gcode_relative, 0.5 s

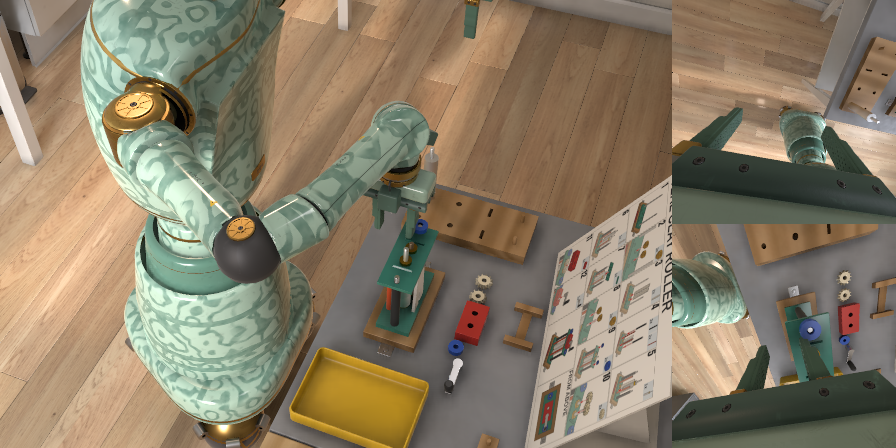R 484 -154 160, 0 -1 -100, 100 -2 0, 43. L 488 296 271, 0 0 -100, 0 -100 0, 110. Base. Camera 770 -1088 1280, -25 61 -75, 93 37 -2

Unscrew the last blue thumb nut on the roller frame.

T1 G91 G1 X19.5 Y20.2 Z-0.9 A0.0 B0.0 C0.0 S43.7
T2 G91 G1 X0.1 Y-0.3 Z0.1
M100 (base) 0.4 0.1 0.1
